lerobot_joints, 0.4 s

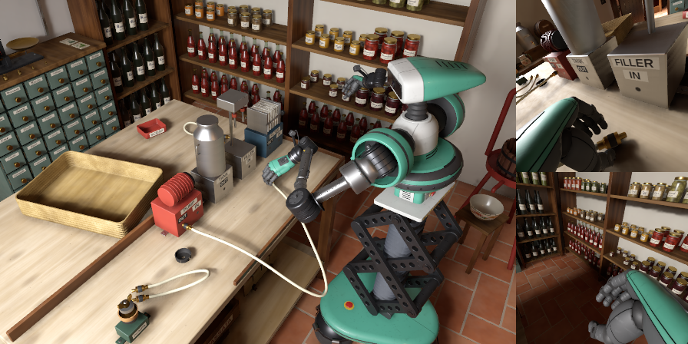R joints 31 65 -13 133 32 -89 99, 509 -294 227, 48 25 -84, 63 -77 13, 31, tips 15 24 124, 21 70 126, 4 70 125, -12 70 122, -27 73 109. L joints 45 44 -58 116 8 -109 119, 499 229 34, 30 1 -96, -38 -91 -13, 31, tips 15 -24 124, 21 -70 125, 4 -70 126, -12 -70 121, -27 -72 109. Torso joints 248. Base. Camera -454 1322 1192, 54 -57 -61, -73 -69 0
{"right_j1.pos": 30.9, "right_j2.pos": 64.6, "right_j3.pos": -13.4, "right_j4.pos": 133.5, "right_j5.pos": 32.2, "right_j6.pos": -88.9, "right_j7.pos": 98.7, "right_grip.pos": 32, "right_thumb_x.pos": 15.1, "right_thumb_y.pos": 24.0, "right_thumb_z.pos": 124.3, "right_index_x.pos": 21.0, "right_index_y.pos": 69.5, "right_index_z.pos": 125.6, "right_middle_x.pos": 4.1, "right_middle_y.pos": 70.2, "right_middle_z.pos": 125.4, "right_ring_x.pos": -12.4, "right_ring_y.pos": 70.5, "right_ring_z.pos": 121.7, "right_little_x.pos": -27.4, "right_little_y.pos": 72.6, "right_little_z.pos": 108.9, "left_j1.pos": 45.2, "left_j2.pos": 43.6, "left_j3.pos": -57.6, "left_j4.pos": 115.5, "left_j5.pos": 8.3, "left_j6.pos": -109.1, "left_j7.pos": 119.1, "left_grip.pos": 33, "left_thumb_x.pos": 15.0, "left_thumb_y.pos": -23.8, "left_thumb_z.pos": 124.2, "left_index_x.pos": 21.0, "left_index_y.pos": -70.3, "left_index_z.pos": 125.1, "left_middle_x.pos": 3.9, "left_middle_y.pos": -69.9, "left_middle_z.pos": 125.7, "left_ring_x.pos": -12.3, "left_ring_y.pos": -70.2, "left_ring_z.pos": 121.2, "left_little_x.pos": -27.1, "left_little_y.pos": -72.1, "left_little_z.pos": 109.5, "t1.pos": 247.6, "forward.pos": 0.0, "left.pos": 0.0, "turn_left.pos": 0.0}

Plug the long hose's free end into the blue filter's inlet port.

{"right_j1.pos": 30.8, "right_j2.pos": 64.6, "right_j3.pos": -13.4, "right_j4.pos": 133.5, "right_j5.pos": 32.2, "right_j6.pos": -89.0, "right_j7.pos": 98.7, "right_grip.pos": 32, "right_thumb_x.pos": 15.1, "right_thumb_y.pos": 23.3, "right_thumb_z.pos": 124.4, "right_index_x.pos": 20.9, "right_index_y.pos": 69.7, "right_index_z.pos": 125.6, "right_middle_x.pos": 4.1, "right_middle_y.pos": 70.3, "right_middle_z.pos": 125.4, "right_ring_x.pos": -12.4, "right_ring_y.pos": 70.5, "right_ring_z.pos": 121.8, "right_little_x.pos": -27.4, "right_little_y.pos": 73.3, "right_little_z.pos": 109.1, "left_j1.pos": 44.3, "left_j2.pos": 43.4, "left_j3.pos": -58.1, "left_j4.pos": 114.6, "left_j5.pos": 7.4, "left_j6.pos": -107.9, "left_j7.pos": 119.7, "left_grip.pos": 32, "left_thumb_x.pos": 14.6, "left_thumb_y.pos": -24.1, "left_thumb_z.pos": 124.6, "left_index_x.pos": 21.0, "left_index_y.pos": -70.3, "left_index_z.pos": 125.1, "left_middle_x.pos": 3.7, "left_middle_y.pos": -70.4, "left_middle_z.pos": 125.3, "left_ring_x.pos": -12.3, "left_ring_y.pos": -70.3, "left_ring_z.pos": 121.1, "left_little_x.pos": -27.0, "left_little_y.pos": -72.3, "left_little_z.pos": 109.5, "t1.pos": 247.6, "forward.pos": 0.0, "left.pos": -0.1, "turn_left.pos": 0.0}
